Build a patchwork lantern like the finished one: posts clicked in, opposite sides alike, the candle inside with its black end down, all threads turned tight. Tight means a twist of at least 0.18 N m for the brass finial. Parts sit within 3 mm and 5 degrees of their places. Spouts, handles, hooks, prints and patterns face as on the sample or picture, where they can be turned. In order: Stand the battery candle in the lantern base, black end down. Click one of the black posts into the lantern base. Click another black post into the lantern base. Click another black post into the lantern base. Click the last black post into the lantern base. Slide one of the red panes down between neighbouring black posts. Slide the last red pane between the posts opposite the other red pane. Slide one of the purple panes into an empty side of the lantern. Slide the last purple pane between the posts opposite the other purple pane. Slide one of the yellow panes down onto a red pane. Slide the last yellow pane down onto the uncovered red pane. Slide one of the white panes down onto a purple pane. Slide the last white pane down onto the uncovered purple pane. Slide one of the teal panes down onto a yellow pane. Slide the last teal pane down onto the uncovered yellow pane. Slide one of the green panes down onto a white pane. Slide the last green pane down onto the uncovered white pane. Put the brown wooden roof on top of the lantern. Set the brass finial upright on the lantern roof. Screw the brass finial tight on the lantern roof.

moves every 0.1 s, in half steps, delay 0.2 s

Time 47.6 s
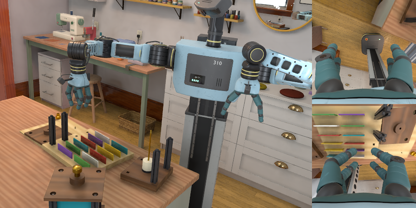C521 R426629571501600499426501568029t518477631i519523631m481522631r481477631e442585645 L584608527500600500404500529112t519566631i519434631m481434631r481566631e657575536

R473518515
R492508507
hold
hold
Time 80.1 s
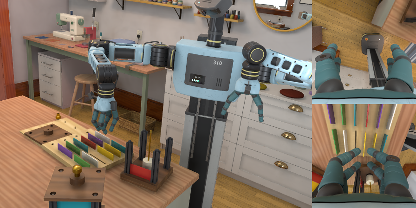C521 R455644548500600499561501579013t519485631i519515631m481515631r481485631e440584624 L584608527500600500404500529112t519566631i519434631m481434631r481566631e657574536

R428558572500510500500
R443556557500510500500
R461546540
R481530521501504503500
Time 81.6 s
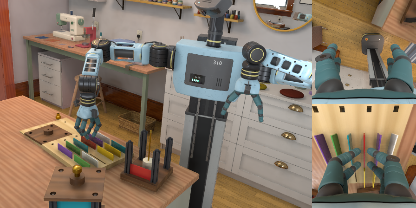C521 R439659564500600500568500574013t519485631i519515631m481515631r481485631e441586639 L584608527500600500404500529112t519566631i519434631m481434631r481566631e657574536

hold
R502500501
R503516502
R503532502
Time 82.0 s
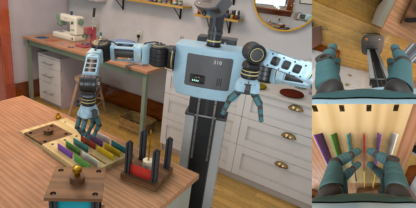C521 R440659563500600500568500574013t519485631i519515631m481515631r481485631e441586638 L584608527500600500404500529112t519566631i519434631m481434631r481566631e657574536

R503536502502502501500
R502530501t500504500i500494500m500495500r500505500
R502518501
R502510501t500504500m500495500
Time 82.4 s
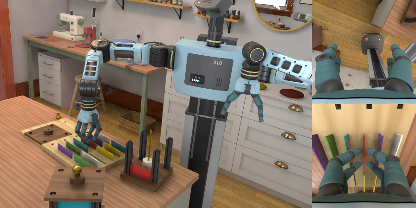C521 R440664563500600500568500573013t519485631i519515631m481515631r481485631e441587637 L584608527500600500404500529112t519566631i519434631m481434631r481566631e657574536

Rt500504500i500494500m500495500r500505500
Rt500504500i500494500m500495500r500505500
Rt500504500m500495500r500505500
Rt500501500i500498499m500499500r500501500
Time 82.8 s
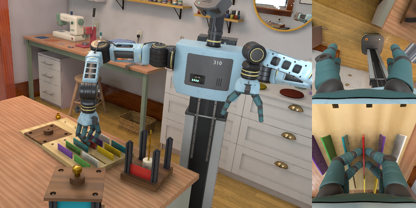C521 R440666563500600501568500573001t519491631i519508632m481509631r481491631e441588636 L584608527500600500404500529112t519566631i519434631m481434631r481566631e657574536

Rt500508496i500486493m500488494r500512494
R502494501t500515492i500475485m500477487r500523487
R502474501t500520488i500468478m500470480r500530480
R503448502i500469479
R510420499500496500500m500472481
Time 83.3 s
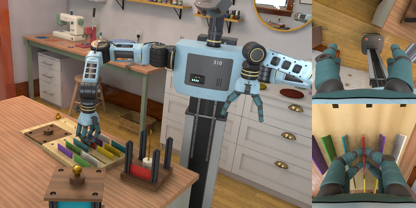C521 R440666563500600501568500573000t519492630i519507631m481507631r481493631e441587637 L584608527500600500404500529112t519566631i519434631m481434631r481566631e657574536

R523400492500492500500
R544392483500490500500t500518490
R565396474500490500500
R584408465500488500500
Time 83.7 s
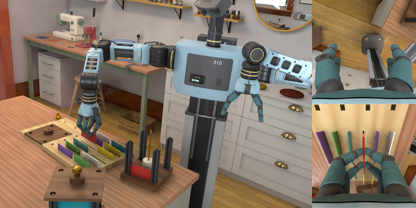C521 R442651562500600500566500575000t519493630i519506631m481507631r481493630e441586638 L584608527500600500404500529112t519566631i519434631m481434631r481566631e657574536

R596418460501488498500e495480440 Le500502500
R604430458501490498500e498474430
R608438455500490500500
R612448455500490500500
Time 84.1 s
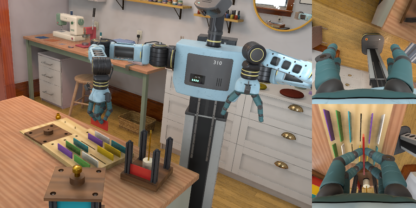C521 R457635556500600500561500579000t519493630i519506631m481507630r481493630e440582629 L584608527500600500404500529112t519566631i519434631m481434631r481566631e657574536

R613454454500490500500
R616458453499490497500
R617462451499490497500
R619468452499490497500
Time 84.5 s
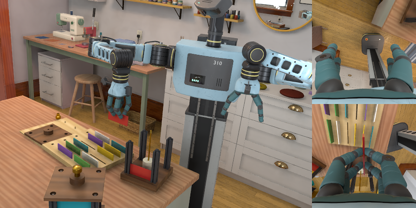C521 R476625547499600500556501583000t519493630i519506631m481507630r481493630e442578613 L584608527500600500404500529112t519566631i519434631m481434631r481566631e657574536

R619476452499490497500e548472398
R613492454498488499500
R601510458498488499500
R571526471498490499500
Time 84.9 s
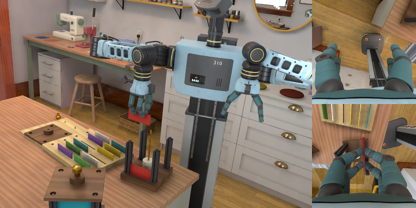C521 R498620538499600500550500586000t519493630i519506631m481507630r481493630e450573594 L584608527500600500404500529112t519566631i519434631m481434631r481566631e657574536

R540534486
R516528495499496497500
hold
hold
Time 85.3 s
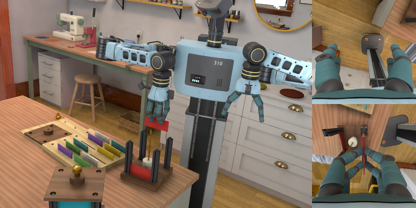C521 R510625533499600500546500589000t519493630i519506631m481507630r481493630e455574587 L585608527500600500404500529112t519566631i519434631m481434631r481566631e657574536

hold
hold
hold
hold
R498500503
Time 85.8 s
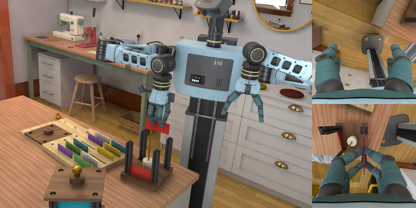C521 R510626533500600500545500589000t519493630i519506631m481507630r481493630e455574587 L584608527500600500404500529112t519566631i519434631m481434631r481566631e657574536

hold
R498500503
hold
hold
hold
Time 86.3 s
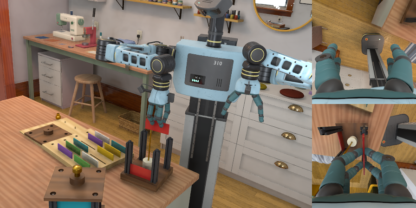C521 R509626533500600500545500589000t519493630i519506631m481507630r481493630e455574587 L584608527500600500404500529112t519566631i519434631m481434631r481566631e657574536

R503502504
R503508504499502502500
R503514504
R503520504
R501524503
R500532500
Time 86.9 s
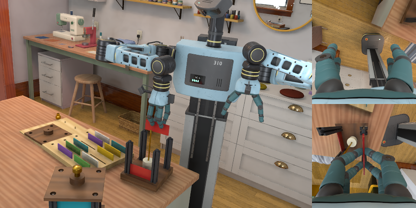C521 R510628533499600500546501589000t519493630i519506631m481507630r481493630e455575587 L584608527500600500404500529112t519566631i519434631m481434631r481566631e657574536

R500550500
R501572503
R501592503
R499604502
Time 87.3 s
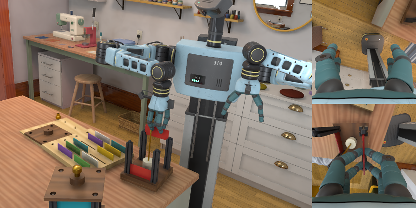C521 R510633533499600500546501589000t519493630i519506631m481507630r481493630e455577586 L584608527500600500404500529112t519566631i519434631m481434631r481566631e657574536

R499602502e504536493
R501590503
R501566503
R499542502
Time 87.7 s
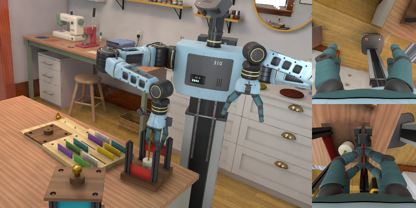C521 R510651533499600500546500589000t519493630i519506631m481507630r481493630e455585585 L584608527500600500404500529112t519566631i519434631m481434631r481566631e657574536

hold
R501506503t500513493i500476485m500478487r500522487
R501502503t500505498i500491496m500492496r500508496
Rt500499500i500501500m500501500r500499500
